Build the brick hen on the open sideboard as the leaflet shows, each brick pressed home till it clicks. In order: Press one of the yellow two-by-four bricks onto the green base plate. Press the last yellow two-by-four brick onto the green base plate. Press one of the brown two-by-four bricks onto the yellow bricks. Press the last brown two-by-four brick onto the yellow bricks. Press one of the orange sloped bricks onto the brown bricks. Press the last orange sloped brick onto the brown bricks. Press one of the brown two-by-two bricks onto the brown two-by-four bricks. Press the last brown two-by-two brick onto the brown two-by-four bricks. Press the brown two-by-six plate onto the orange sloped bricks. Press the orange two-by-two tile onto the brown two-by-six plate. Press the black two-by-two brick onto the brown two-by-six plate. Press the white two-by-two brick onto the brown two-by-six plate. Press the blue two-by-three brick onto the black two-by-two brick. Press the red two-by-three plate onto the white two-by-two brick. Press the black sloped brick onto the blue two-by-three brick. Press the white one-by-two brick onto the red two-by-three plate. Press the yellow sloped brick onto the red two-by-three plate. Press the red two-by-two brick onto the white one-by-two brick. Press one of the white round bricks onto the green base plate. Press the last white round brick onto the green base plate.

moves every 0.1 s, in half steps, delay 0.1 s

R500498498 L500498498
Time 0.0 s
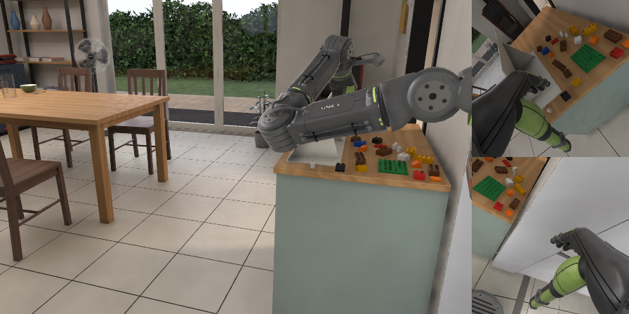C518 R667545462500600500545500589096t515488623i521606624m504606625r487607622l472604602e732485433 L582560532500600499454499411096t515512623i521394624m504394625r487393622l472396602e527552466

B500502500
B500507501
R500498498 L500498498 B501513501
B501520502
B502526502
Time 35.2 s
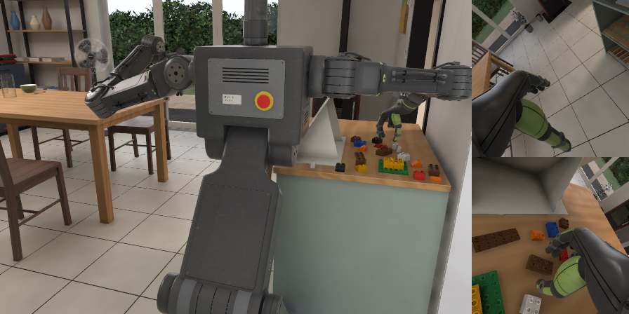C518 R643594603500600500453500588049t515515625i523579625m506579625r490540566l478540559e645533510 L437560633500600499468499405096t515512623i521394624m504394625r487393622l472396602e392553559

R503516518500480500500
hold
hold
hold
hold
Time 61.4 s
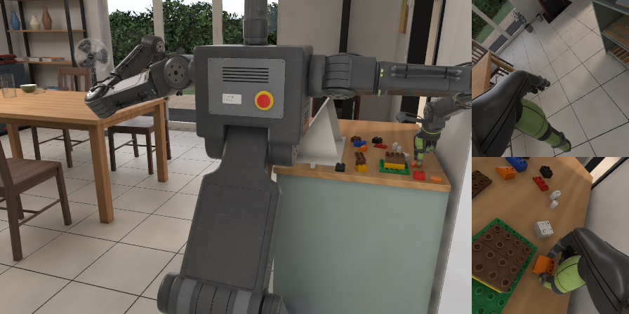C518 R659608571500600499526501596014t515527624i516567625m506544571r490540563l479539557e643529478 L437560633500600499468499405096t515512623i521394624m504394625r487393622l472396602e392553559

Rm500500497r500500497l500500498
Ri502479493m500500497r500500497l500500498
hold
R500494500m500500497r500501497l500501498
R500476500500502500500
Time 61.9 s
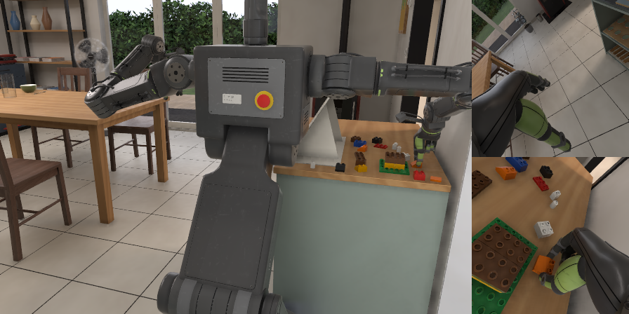C518 R659608571500600499526501596014t515527624i516567625m506544567r490540559l479540554e643529478 L437560633500600499468499405096t515512623i521394624m504394625r487393622l472396602e392553559

R497452500m500500497l500501498
R486436498500502500500
R469430496500504500500m500501498r500501499
R445446496500506500500
R425468495500506500500
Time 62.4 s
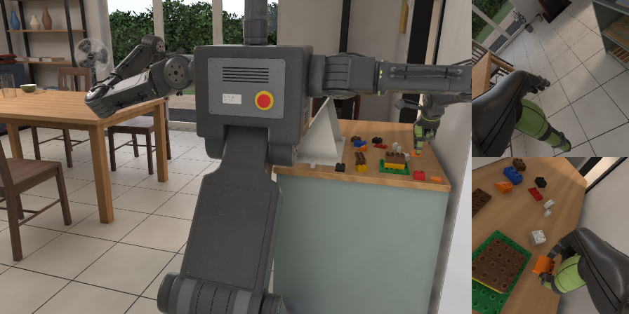C518 R656595570500600500529500596014t515527624i515567625m506544563r490541557l478541551e642527474 L437560633500600499468499405096t515512623i521394624m504394625r487393622l472396602e392553559

R422484495500506500500r499501499
R426492496500506500500
R442504496
R460512497500502500500
R480510498
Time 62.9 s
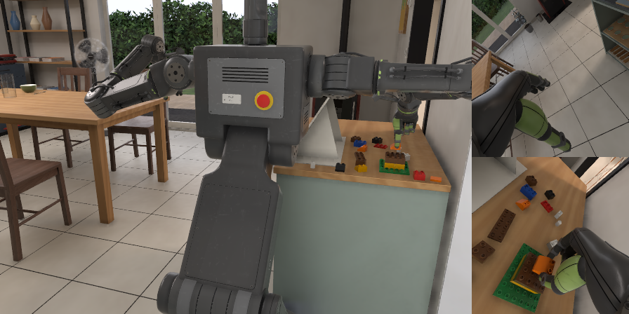C518 R637591569500600500534500594014t515527624i515567625m506545562r490542556l478542551e641526472 L437560633500600499468499405096t515512623i521394624m504394625r487393622l472396602e392553559

hold
hold
hold
R501504501
R500510503499500499500
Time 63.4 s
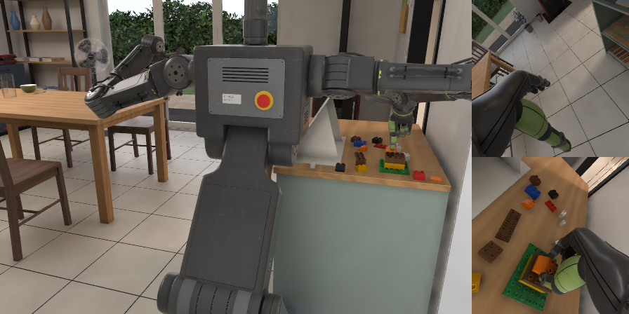C518 R634592569500600500534500594014t515527624i515567625m506545562r490542556l478542551e642527473 L437560633500600499468499405096t515512623i521394624m504394625r487393622l472396602e392553559

R500512503
R500510500
hold
hold
hold
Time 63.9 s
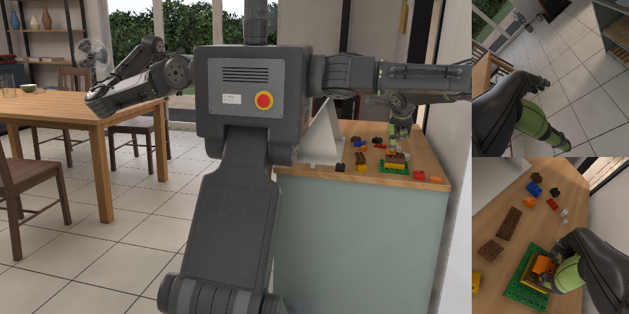C518 R634595569501600499534500594014t515527624i515567625m506545562r490542556l478542551e642527474 L437560633500600499468499405096t515512623i521394624m504394625r487393622l472396602e392553559

R500500500
R503500500
R503502500
R500504500
R499506499
R499506499
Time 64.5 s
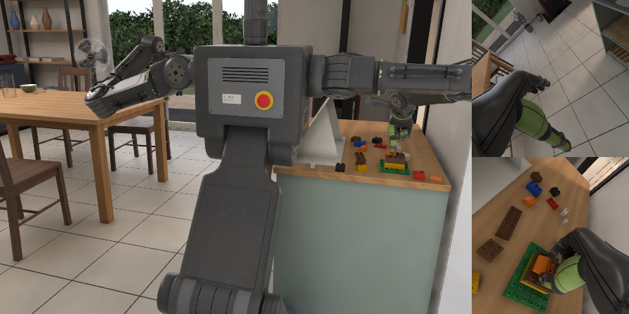C518 R635596570501600499534500594014t515527624i515567625m506545562r490542556l478542551e642527474 L437560633500600499468499405096t515512623i521394624m504394625r487393622l472396602e392553559

R500508500
R500510500
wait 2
R500512497t504531489i505470488m500500501r500501500
R500518497t505537484i506464483
R498522496t506538484i507463483
R497526497t504538483i506463482
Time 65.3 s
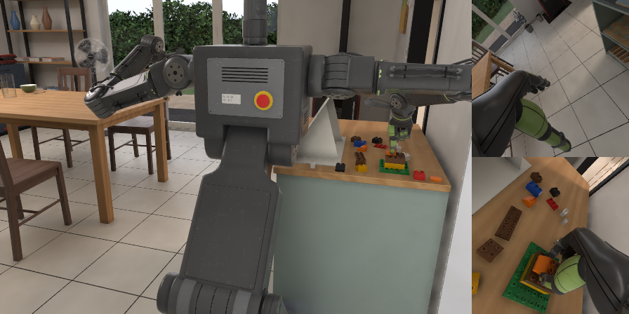C518 R635596570502600500534499594014t515527624i516567625m506545563r490543556l478542551e642527474 L436560632500600499468499405096t515512623i521394624m504394625r487393622l472396602e392553559

R497528497m500500499
hold
R498528496
R498530496
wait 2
R504502501
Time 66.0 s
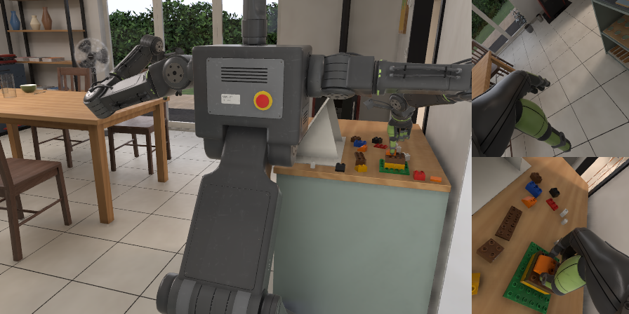C518 R634596570502600501534498594013t514528623i515567625m506545562r490543556l478542551e642527474 L436560632500600499468499405096t515512623i521394624m504394625r487393622l472396602e392552559

R503504500
hold
hold
hold
R499500499
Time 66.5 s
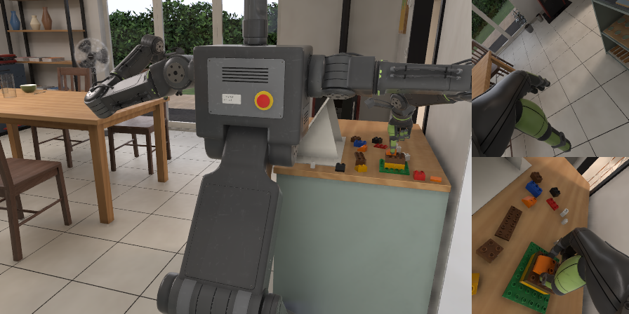C518 R635596570501600500534500594013t514527624i516567625m506545562r490543556l478542551e642527474 L437560632500600499468499405096t515512623i521394624m504394625r487393622l472396602e392553559

R499494499
R501492499
R501494499
hold
hold
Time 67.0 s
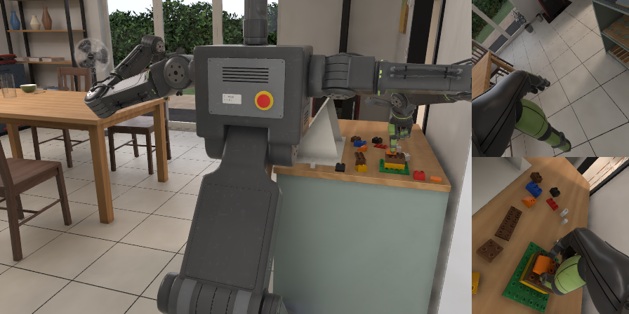C518 R635595569501600499534500594013t514527624i516567625m506545562r490543556l478542551e642527474 L437560633500600499468499405096t515512623i521394624m504394625r487393622l472396602e392553559

R500496500t505533487i505467486
Rt505530489i505471488
R499496501500504500500t505528490i504473490
R497496500500506500500t504526491i505475491
R497500500500504500500t502525492i504476492
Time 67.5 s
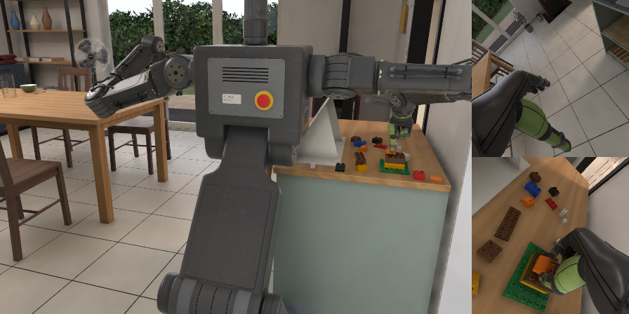C518 R634595570501600499536501593014t516527624i515567625m506545562r490543556l478542551e642527474 L437560633500600499468499405096t515512623i521394624m504394625r487393622l472396602e392553559

R500504500t502524492i502477492
Rt502523493
Ri503478493
R499500499t502522493
Ri503479493
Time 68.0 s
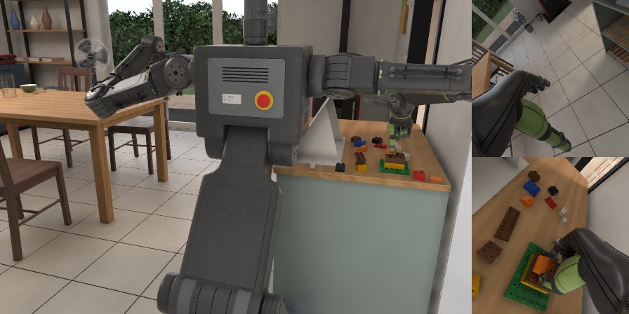C518 R634595570501600499537501593014t515526624i515567625m506545562r490543556l478542551e642527475 L437560633500600499468499405096t515512623i521394624m504394625r487393622l472396602e392553559

hold
R501500499500498500500
R501500499500496500500
R501502499
R500504500
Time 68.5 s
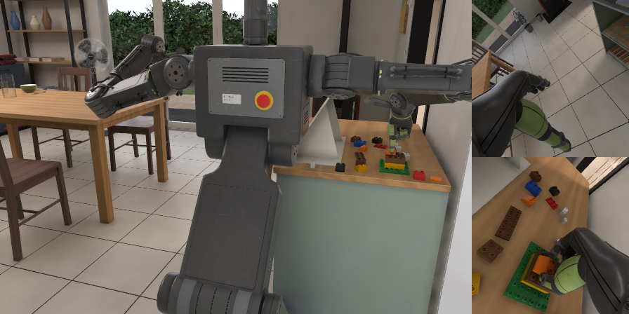C518 R634596569501600499535501594014t515527624i515567625m506545562r490543556l478542551e642527474 L437560633500600499468499405096t515512623i521394624m504394625r487393622l472396602e392553559

R500506500
hold
R500506500
R500508500
hold
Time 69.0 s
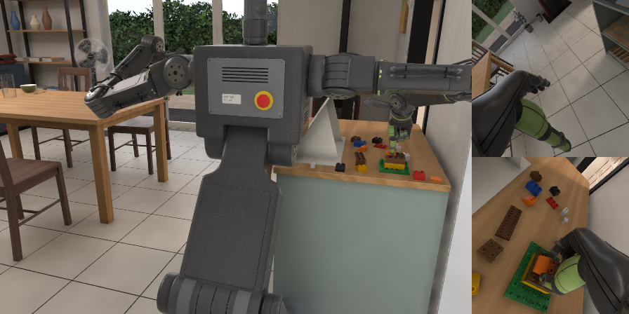C518 R634596570501600499535500594014t515527624i515567625m506545562r490543556l478542551e642527475 L437560632500600499468499405096t515512623i521394624m504394625r487393622l472396602e392553559

R501508499
hold
hold
R499510499t504532488i505470488m500500501
R499516499t505538484i506464484
R500522497t505539483i507464483
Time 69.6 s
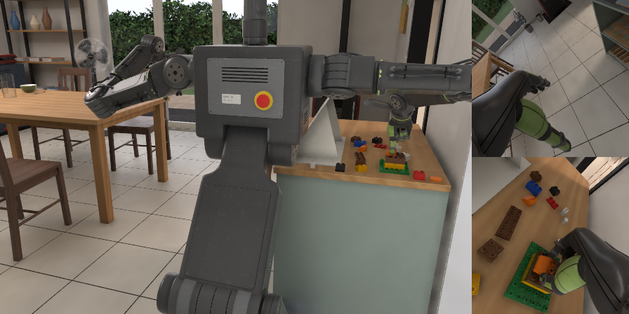C518 R634597570501600500535500594014t514527624i515567625m506545563r490543556l478542551e642527475 L436560632500600499468499405096t515512623i521394624m504394625r487393622l472396602e392553559

R498522496i507463483
R498524496i507464483
R498526496
R498528496
hold
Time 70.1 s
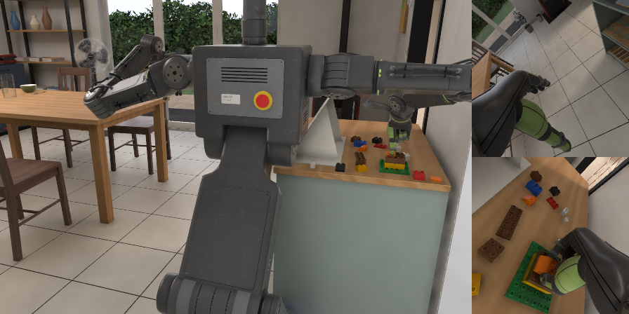C518 R634597569502600501535499594013t514527624i515567625m506545563r490543556l478542551e642528475 L436560632500600500468500405096t515512623i521394624m504394625r487393622l472396602e392553559

R498530496
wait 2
R504502501t503520494i504480494
R503500500t500499500i500499500
Rt500498500i500502500
Rt500497500i499504500
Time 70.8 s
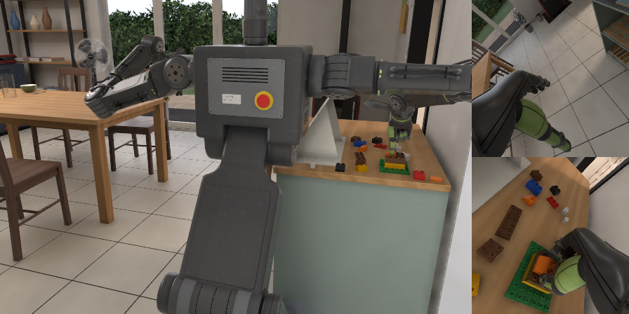C518 R634597570501600499535500594016t514525624i515567625m506545563r490543556l478542551e642528475 L437560633500600499468499405096t515512623i521394624m504394625r487393622l472396602e392553559

R500500497t500490500i500510500m500499503r500499502l500499501
R500494500t501488500i500514500m500499506r500500504l500499504
R500484500t501491500i500514500m500500506r500499505l500499503
R499470504t501497500i500505500m500500506r500499503l501499505
R498460520502502504500i500498500m500500505r500497504l500500503
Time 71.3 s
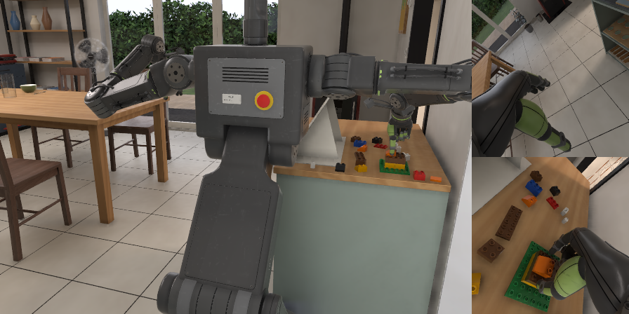C518 R634595569501600499535501594034t515514624i515583625m506544569r490542560l478540554e642527475 L437560633500600499468499405096t515512623i521394624m504394625r487393622l472396602e392553559

R497454540503506508500r500498504l500500503
R493454566505508512500m500500503r500499504l500500502
R491460586507510517500
R487472599507512517500r500500502
R488488601507512517500l501500501
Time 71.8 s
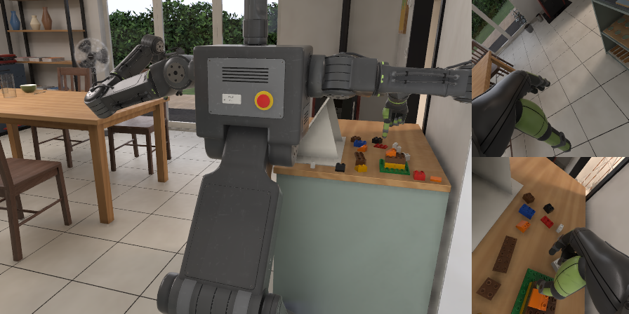C518 R632584586490599503542501591032t515514624i515579625m506544574r490540565l478540558e645530485 L437560632500600499468499405096t515512623i521394624m504394625r487393622l472396602e392553559

R488506601508512518500
R487524596509512516500e495526584
R488544586511512515500l500499501e491526570
R490554571509510514500
R493556550508508512500
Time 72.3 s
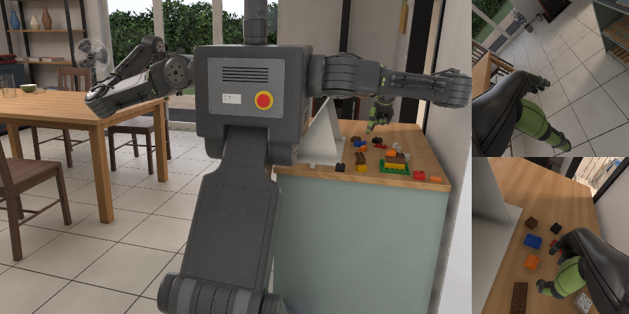C518 R628590612475596512551503586032t515514624i515579625m506544574r490540566l479539559e644537508 L437560633500600499468499405096t515512623i521394624m504394625r487393622l472396602e392552559

R498548530506508508500
R499528513504506504500
hold
hold
hold
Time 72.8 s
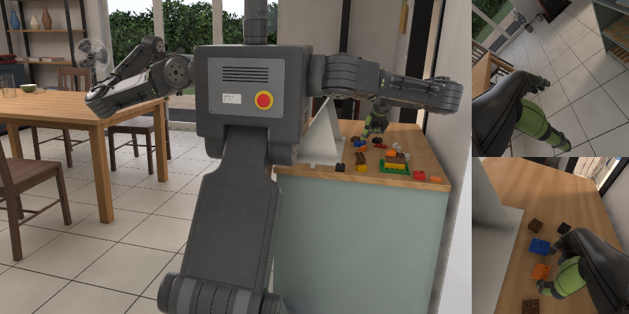C518 R627598619470594517555502584032t515514624i515579625m506544574r490540566l478539560e642543515 L437560633500600499468499405096t515512623i521394624m504394625r487393622l472396602e392553559

hold
hold
hold
R501498496
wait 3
R499520499503500500500
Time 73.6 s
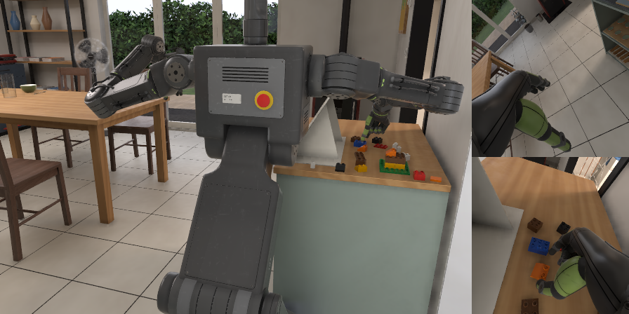C518 R627598619470594517555502584032t515514624i515579625m506544574r490540566l478539560e642543514 L437560633500600499468499405096t515512623i521394624m504394625r487393622l472396602e392553559

R496540499505500497500
R497542497
R499532499
R501518499
hold
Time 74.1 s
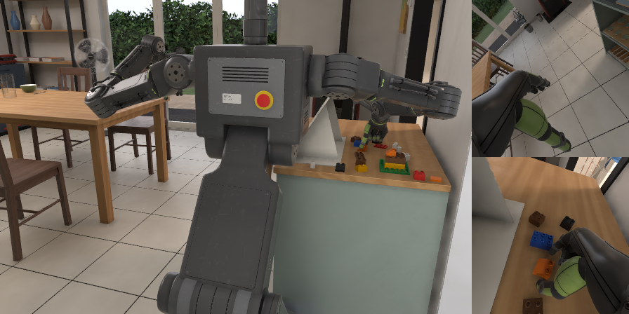C518 R626607619471594519555500584032t515514624i515579625m506544574r490540566l478539560e641546515 L437560633500600499468499405096t515512623i521394624m504394625r487393622l472396602e392553559

hold
hold
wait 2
R499498499t500512500i500488500
hold
Rt500511500i500488500
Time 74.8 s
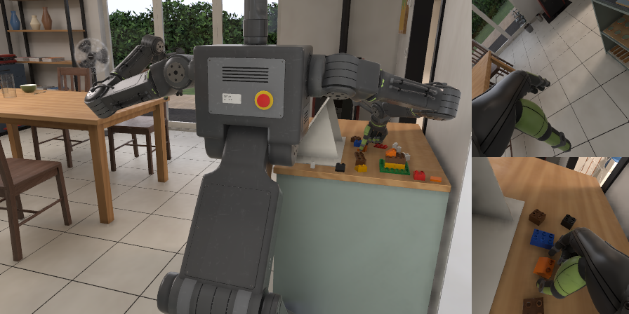C518 R626608619472594519555500584025t515519624i515574625m506544574r490540566l478539560e641547515 L437560633500600499468499405096t515512623i521394624m504394625r487393622l472396602e392553559

Rt500510500i500490500
Rt500501500i500497500
Rt501508498i502490497m500500498r500501498l501500498
Rt502516495i503482494m500500497r500500497
Rt502520494i503481493l501501497
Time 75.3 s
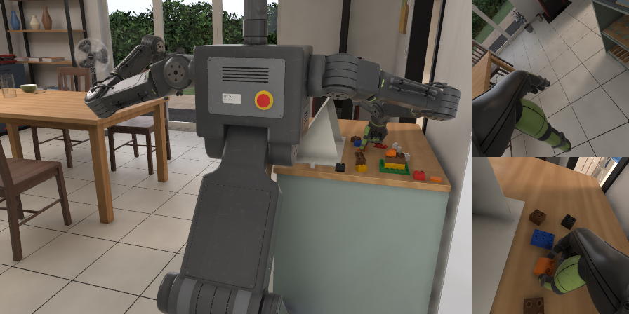C518 R626608619472594519555500584016t515525625i515567625m506544574r490540565l479539559e641547515 L437560633500600499468499405096t515512623i521394624m504394625r487393622l472396602e392553559

Rt502523493i503480493m500500497r500500497l501500497
Rm500500497r500500497
Rm500500497r500500497l500500498
Rm500500497r500500497l500500498
hold
R501486496501496501500t502521494m500500497r500501497l500501498
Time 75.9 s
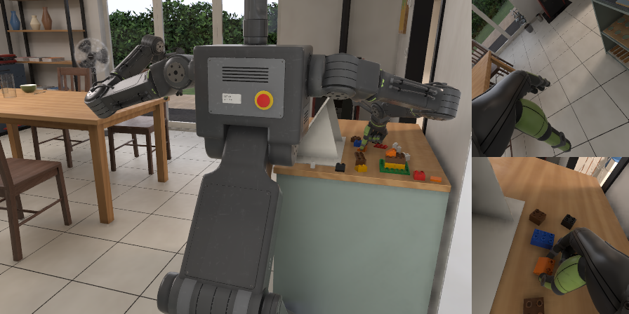C518 R626608619472594519555500584014t515526624i516566625m506544568r490540561l479539555e641547515 L437560633500600499468499405096t515512623i521394624m504394625r487393622l472396602e392553559

R502464494501492501500
R502456491500484500500m500500497r500501498l500501498
R503466487500472500500
R505478486500464500500m500501498r500501498l500501498
R506482484500462500500
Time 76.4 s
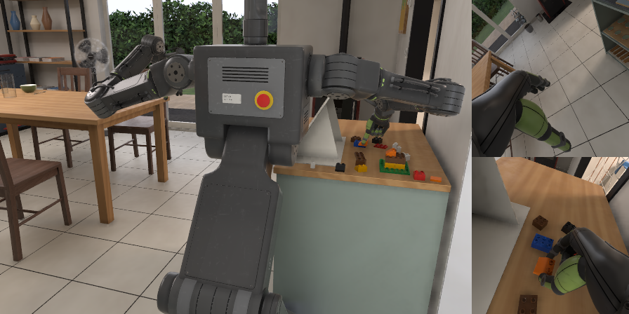C518 R627601617469594515543500590014t515526624i516566625m506544565r490541558l478540552e643543512 L437560633500600499468499405096t515512623i521394624m504394625r487393622l472396602e392553559

R505482486501462501500
R505484483501462501500t503522494m500500499r499502499l500501500
R504486480500462500500
R504488480500460500500
R503488481500460500500e498500511
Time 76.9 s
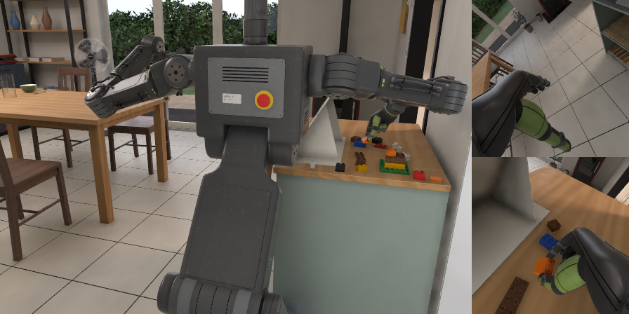C518 R628597613466594504510500600015t515526624i516566625m506545563r490543556l478542551e643542511 L437560633500600499468499405096t515512623i521394624m504394625r487393622l472396602e392553559

R503488481500462500500e498498514
R504488480500462500500
R504488480500460500500
R504490480500460500500
R504490480501462499500
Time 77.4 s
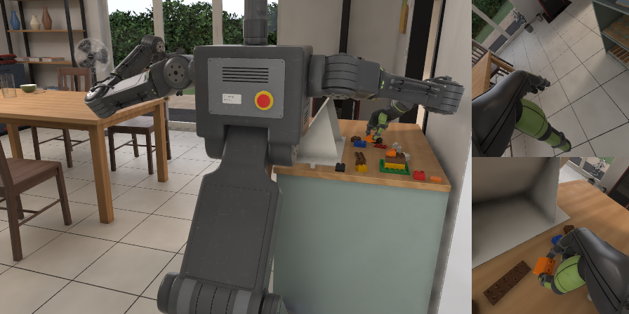C518 R629595607467594491473500596015t516526624i516566625m506545563r490543556l478542551e642543515 L437560633500600499468499405096t515512623i521394624m504394625r487393622l472396602e392553559

R504490480501462499500
R504490480500462500500
R503492479500462500500
R504492477500462500500
R503492479500462500500
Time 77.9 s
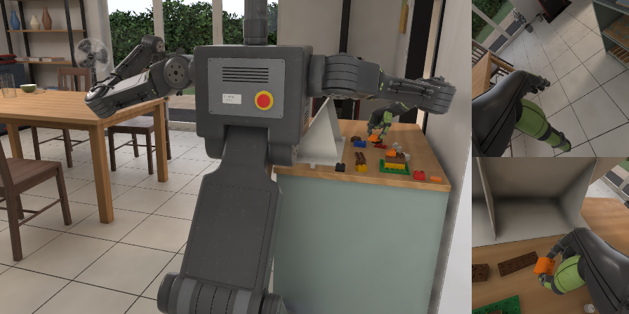C518 R631593602472594480441499581015t516526624i516566625m506545563r490543556l478542551e640543522 L437560633500600499468499405096t515512623i521394624m504394625r487393622l472396602e392553559

R504492480500462500500
R504492480500462500500
R503494479500462500500
R503494476499462499500e491486532
R504494477499462499500
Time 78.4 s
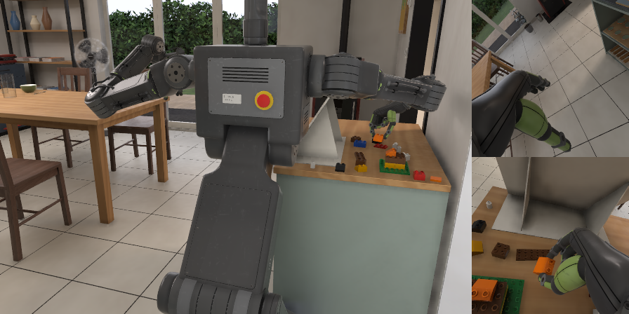C518 R632591596481594472416499554015t516526624i516566625m506545563r490543556l478542551e637543530 L437560633500600499468499405096t515512623i521394624m504394625r487393622l472396602e392553559

R504494477500462500500
R503496476500462500500
R503494479500462500500
R504494477500462500500
R503494476500462500500
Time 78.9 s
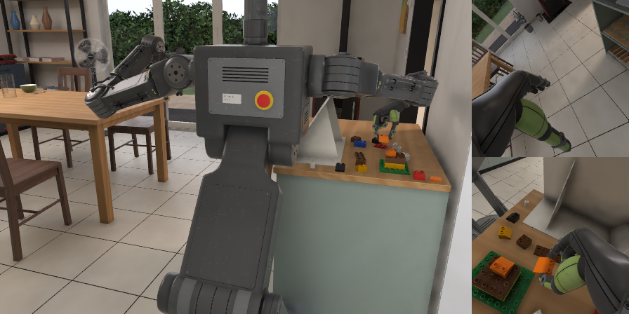C518 R634590590492594467402500521015t516526624i516566625m506545563r490543556l478542551e634541536 L437560633500600499468499405096t515512623i521394624m504394625r487393622l472396602e392553559

R503496476500462500500
R503496476500462500500e499484510
R504494477500462500500e500474506
R504492477500462500500e501470501
R503494476500464500500e504470498
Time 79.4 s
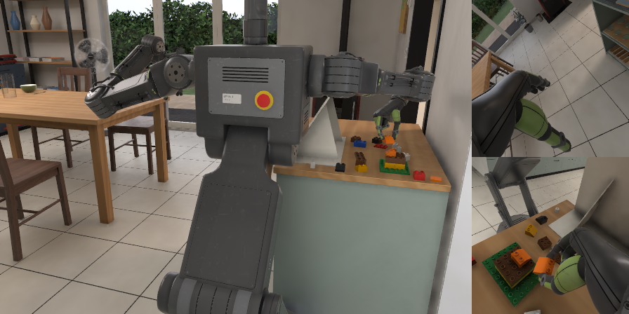C518 R636589584505594467401500485015t516526624i516566625m506545563r490543556l478542551e634537538 L437560633500600499468499405096t515512623i521394624m504394625r487393622l472396602e392553559

R503496476500464500500e504470498
R503496476500462500500e504474496
R503494476500462500500e505480494
R504494474500462500500e506480490
R504494474500462500500e507480493
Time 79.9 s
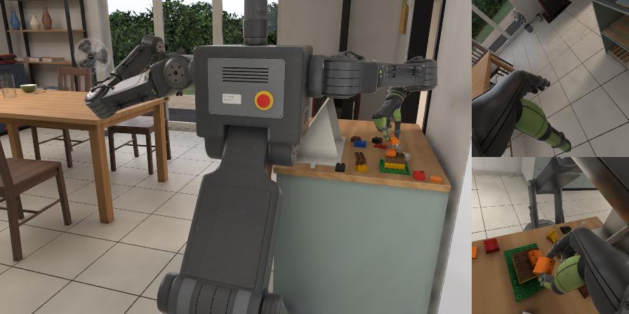C518 R637588578516594471413500451015t516526624i516566625m506545563r490543556l478542551e635530537 L437561633500600499468499405096t515512623i521394624m504394625r487393622l472396602e392553559

R506496476500464500500e508486488
R503498476500464500500e505482488
R503496476500462500500e505472488
R504496474500462500500e504464490
R504498474500462500500e505472486
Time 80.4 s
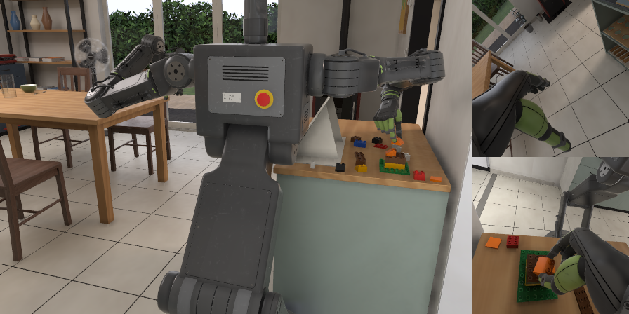C518 R638587572526594479436500423015t516526624i516566625m506545563r490543556l478542551e637524533 L437560633500600499468499405096t515512623i521394624m504394625r487393622l472396602e392552559

R504500477500462500500
R503508481500464500500
R502510486500472500500
R501504493500486500500
hold
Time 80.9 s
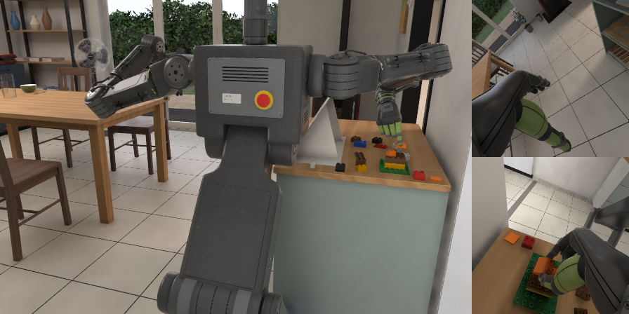C518 R640589567532594488465500406015t516526624i516566625m506545563r490543556l478542551e639520529 L437560633500600499468499405096t515512623i521394624m504394625r487393622l472396602e392553559

hold
R504512498500500503500
R507526498503500505500
R504526498
R499516499t504522493i502480494
